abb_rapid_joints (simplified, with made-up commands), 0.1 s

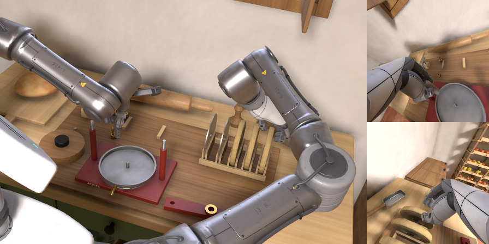R joints 84 62 -66 83 -125 105 -53, 726 -358 181, 37 1 -93, 2 -100 0, 23, tips 15 31 134, 25 70 135, 7 70 136, -11 71 131. L joints 110 41 -90 121 82 -99 139, 582 42 181, 1 2 -100, -77 -64 -2, 12, tips 16 -37 134, 25 -66 135, 6 -65 135, -11 -61 131. Torso joints 653. Base. Camera -257 -379 929, 75 21 -62, 33 -94 7
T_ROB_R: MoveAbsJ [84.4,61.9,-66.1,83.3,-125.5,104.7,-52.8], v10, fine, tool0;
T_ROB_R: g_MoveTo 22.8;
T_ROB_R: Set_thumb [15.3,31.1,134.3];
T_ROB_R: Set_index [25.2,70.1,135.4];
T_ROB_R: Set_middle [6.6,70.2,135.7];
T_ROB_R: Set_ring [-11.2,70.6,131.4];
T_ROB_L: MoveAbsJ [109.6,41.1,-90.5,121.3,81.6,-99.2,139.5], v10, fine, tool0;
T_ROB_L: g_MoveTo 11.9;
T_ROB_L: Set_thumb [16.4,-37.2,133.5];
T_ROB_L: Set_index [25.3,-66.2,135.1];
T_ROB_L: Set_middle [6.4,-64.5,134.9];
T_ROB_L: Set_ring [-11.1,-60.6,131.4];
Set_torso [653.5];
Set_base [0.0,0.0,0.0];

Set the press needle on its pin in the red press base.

T_ROB_R: MoveAbsJ [84.4,61.9,-66.2,83.3,-125.5,104.6,-52.7], v10, fine, tool0;
T_ROB_R: g_MoveTo 22.6;
T_ROB_R: Set_thumb [15.2,31.3,134.7];
T_ROB_R: Set_index [25.2,70.3,135.5];
T_ROB_R: Set_middle [6.6,70.1,135.7];
T_ROB_R: Set_ring [-11.2,71.3,131.4];
T_ROB_L: MoveAbsJ [108.8,36.9,-93.3,121.2,80.2,-97.3,144.0], v300, fine, tool0;
T_ROB_L: g_MoveTo 0.0;
T_ROB_L: Set_thumb [16.4,-50.3,128.9];
T_ROB_L: Set_index [23.9,-57.6,132.2];
T_ROB_L: Set_middle [6.3,-60.8,133.2];
T_ROB_L: Set_ring [-11.1,-60.1,131.4];
Set_base [0.1,0.1,0.0];
